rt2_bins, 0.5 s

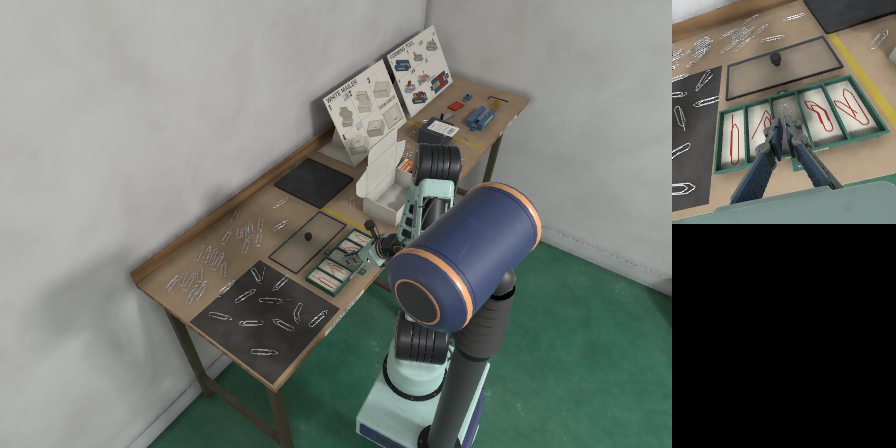R 385 -334 43, 70 -10 -71, -14 -99 0, 8. Base. Camera -94 554 1186, 36 -62 -70, -87 -49 -2

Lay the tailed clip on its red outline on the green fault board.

0 150 174 154 136 168 161 238 128 128 128
